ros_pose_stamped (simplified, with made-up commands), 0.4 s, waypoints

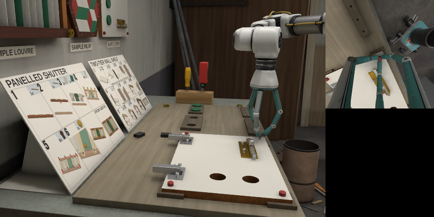R 318 -313 57, 0 0 -100, -16 99 0, 10, tips 0 -11 200, 11 5 199, -10 5 199. Base. Camera 890 503 360, -28 -93 -23, -96 29 1
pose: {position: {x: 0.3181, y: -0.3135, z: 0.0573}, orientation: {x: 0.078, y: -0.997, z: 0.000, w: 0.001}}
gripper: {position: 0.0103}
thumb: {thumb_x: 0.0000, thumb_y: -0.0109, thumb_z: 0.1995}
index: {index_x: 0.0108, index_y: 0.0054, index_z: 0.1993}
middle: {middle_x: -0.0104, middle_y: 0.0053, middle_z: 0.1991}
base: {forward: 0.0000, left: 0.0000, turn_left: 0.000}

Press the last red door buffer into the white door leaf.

pose: {position: {x: 0.3181, y: -0.3136, z: 0.0508}, orientation: {x: 0.079, y: -0.997, z: 0.001, w: 0.001}}
gripper: {position: 0.0000}
thumb: {thumb_x: 0.0000, thumb_y: -0.0081, thumb_z: 0.1987}
index: {index_x: 0.0059, index_y: 0.0030, index_z: 0.1978}
middle: {middle_x: -0.0052, middle_y: 0.0033, middle_z: 0.1977}
base: {forward: 0.0001, left: 0.0000, turn_left: 0.000}
